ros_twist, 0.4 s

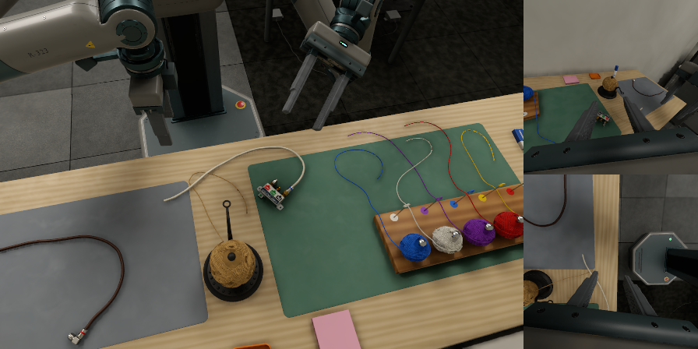R 488 -89 939, 0 0 -100, -98 17 0, 60. L 568 178 994, 66 -63 -41, -50 -78 39, 60. Base. Camera 941 -34 1519, -45 16 -88, 27 96 4

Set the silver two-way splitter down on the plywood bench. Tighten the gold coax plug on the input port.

right_twist: {linear: {x: 0.000, y: 0.000, z: 0.000}, angular: {x: 0.00, y: 0.00, z: 0.00}}
right_gripper: {position: 0.060}
left_twist: {linear: {x: 0.000, y: 0.000, z: 0.000}, angular: {x: 0.00, y: 0.00, z: 0.00}}
left_gripper: {position: 0.060}
cmd_vel: {linear: {x: 0.000, y: 0.000}, angular: {z: 0.000}}
